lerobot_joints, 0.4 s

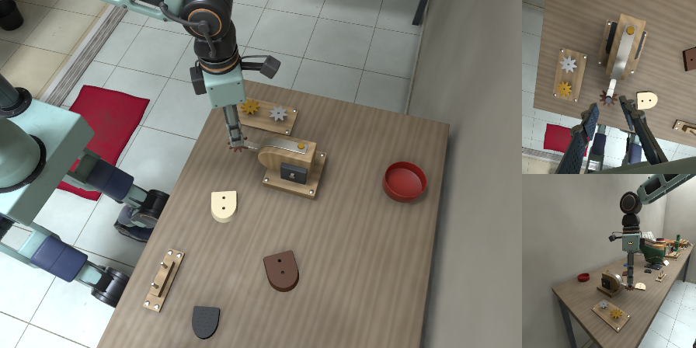R joints -39 23 -18 93 8 66 165, 482 211 125, 0 0 -100, 56 -83 0, 46. Torso joints 225. Base. Camera 734 -160 746, -23 41 -88, 92 38 -6
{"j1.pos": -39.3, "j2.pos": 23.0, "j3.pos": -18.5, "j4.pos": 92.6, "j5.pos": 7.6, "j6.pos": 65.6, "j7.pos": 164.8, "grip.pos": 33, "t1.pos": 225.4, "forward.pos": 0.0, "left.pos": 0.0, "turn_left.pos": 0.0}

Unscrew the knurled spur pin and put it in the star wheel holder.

{"j1.pos": -39.8, "j2.pos": 25.1, "j3.pos": -19.1, "j4.pos": 94.6, "j5.pos": 9.2, "j6.pos": 62.1, "j7.pos": 169.4, "grip.pos": 22, "t1.pos": 225.4, "forward.pos": 0.0, "left.pos": -0.2, "turn_left.pos": 0.0}
